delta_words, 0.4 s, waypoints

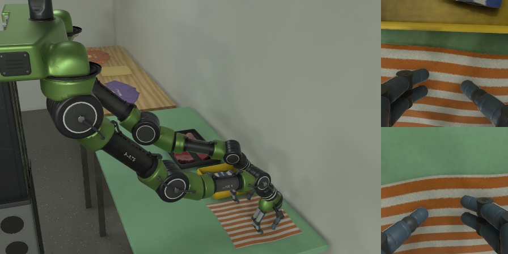R 314 978 1215, -2 100 -1, -94 -2 -33, 40, tips 0 -29 146, 12 28 147, -12 28 147. L 246 979 1404, -1 100 0, 94 2 33, 39, tips 0 29 146, 12 -27 147, -12 -28 147. Base. Camera 1014, 1 43 90, 100 -3 0

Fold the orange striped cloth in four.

R right 1 down 20 away 1 tipaway 0 close 1t500500500i500500500m500501500 L down 19 away 2 tipaway 0 close 1t500500500i500500500m500500500 B500500500
